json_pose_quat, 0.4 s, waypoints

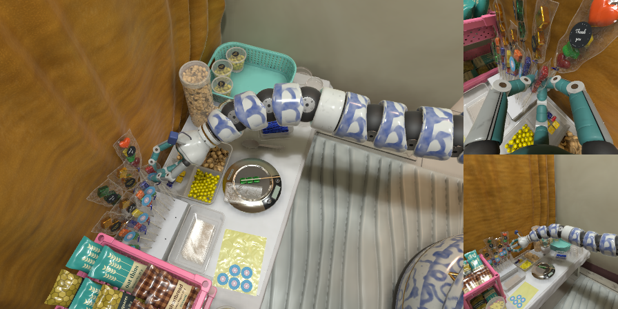R 948 360 436, 35 83 -42, 75 -52 -40, 9, tips 0 -17 147, 8 6 143, -7 7 143. Camera 570 470 1185, 32 -32 -89, -74 -67 -3
{"arm": {"position": [0.948, 0.360, 0.436], "rotation": [0.389, -0.791, -0.294, -0.369], "gripper": 0.009, "thumb": [0.000, -0.017, 0.147], "index": [0.008, 0.006, 0.143], "middle": [-0.007, 0.007, 0.143]}}

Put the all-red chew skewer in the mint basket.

{"arm": {"position": [0.953, 0.362, 0.440], "rotation": [0.354, -0.820, -0.264, -0.364], "gripper": 0.000, "thumb": [0.000, 0.002, 0.136], "index": [0.008, -0.005, 0.140], "middle": [-0.009, -0.006, 0.140]}}
